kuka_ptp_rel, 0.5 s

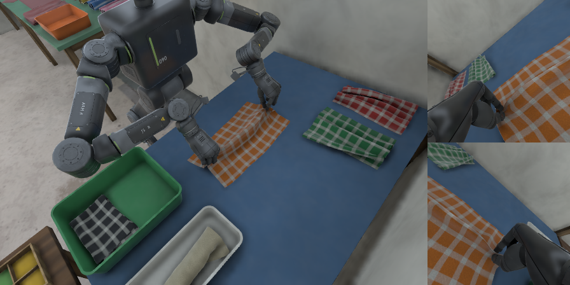R joints 66 53 -82 132 32 -84 81, 405 -168 51, 0 -1 -100, 100 -2 0, 0, tips 15 36 125, 17 50 125, 6 45 64, -10 43 57, -22 41 52. L joints 50 48 -63 130 29 -88 68, 414 158 51, 0 0 -100, -100 2 0, 0, tips 13 -37 125, 17 -50 125, 6 -44 65, -10 -42 57, -22 -41 52. Torso joints 271. Base. Camera 778 -454 740, -48 39 -79, 74 66 -12

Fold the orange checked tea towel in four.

R: PTP_REL {A1 6.99, A2 0.61, A3 4.39, A4 3.54, A5 10.06, A6 -5.04, A7 -1.69}
L: PTP_REL {A1 6.65, A2 -0.57, A3 4.00, A4 4.39, A5 8.63, A6 -8.45, A7 0.93}
